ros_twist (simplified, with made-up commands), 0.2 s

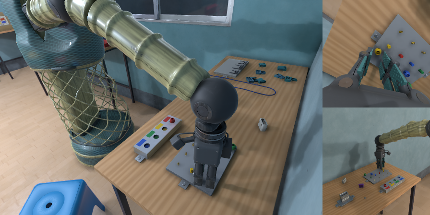R 898 -719 45, 0 0 -100, 5 100 0, 28. Camera 888 -1018 465, -25 78 -57, 96 25 -7

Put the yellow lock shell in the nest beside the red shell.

twist: {linear: {x: -0.001, y: 0.000, z: -0.035}, angular: {x: 0.00, y: 0.00, z: 0.00}}
gripper: {position: 0.028}
